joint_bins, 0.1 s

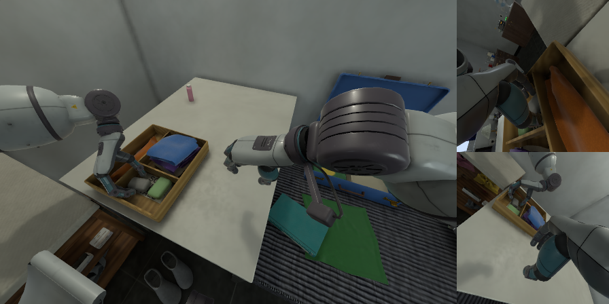R joints 110 40 -73 143 67 -67 16, 465 63 161, 22 4 -98, 12 99 7, 55, tips 22 20 153, 29 96 155, 6 96 154. L joints 125 96 -106 122 -58 98 24, 368 429 39, 5 -45 -89, 99 13 -1, 51, tips 22 -22 153, 29 -91 155, 5 -94 154. Torso joints 332. Base. Head 22 49. Camera 238 29 499, 61 25 -75, 37 -93 0

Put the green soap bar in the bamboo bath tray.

128 128 128 128 128 128 128 118 128 128 128 128 128 128 128 128 128 129 129 131 129 130 131 129 110 128 128 128 128 128 128 129 129 128 128 128 128 128 128 128
